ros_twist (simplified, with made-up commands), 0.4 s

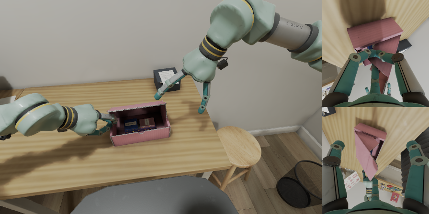R 461 -120 1022, 14 36 -92, -98 19 -7, 142, tips 0 -82 147, 71 41 147, -69 40 147. L 473 118 903, 44 -50 -75, 83 54 13, 2, tips 0 7 145, 6 -1 145, -11 -8 148. Base. Head -8 46. Camera 105 -11 1344, 68 -10 -72, -14 -99 0

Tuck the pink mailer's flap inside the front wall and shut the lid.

right_twist: {linear: {x: 0.028, y: 0.083, z: 0.053}, angular: {x: -0.38, y: 0.28, z: 0.28}}
right_gripper: {position: 0.142}
right_thumb: {thumb_x: 0.000, thumb_y: 0.000, thumb_z: 0.000}
right_index: {index_x: 0.000, index_y: 0.000, index_z: 0.000}
right_middle: {middle_x: -0.002, middle_y: 0.002, middle_z: 0.000}
left_twist: {linear: {x: 0.001, y: 0.001, z: 0.000}, angular: {x: 0.00, y: 0.00, z: 0.00}}
left_gripper: {position: 0.004}
left_thumb: {thumb_x: 0.000, thumb_y: 0.000, thumb_z: 0.000}
left_index: {index_x: 0.000, index_y: 0.000, index_z: 0.000}
left_middle: {middle_x: 0.000, middle_y: 0.000, middle_z: 0.000}
cmd_vel: {linear: {x: 0.000, y: 0.000}, angular: {z: 0.000}}
head: {pan: 0.00, tilt: 0.00}
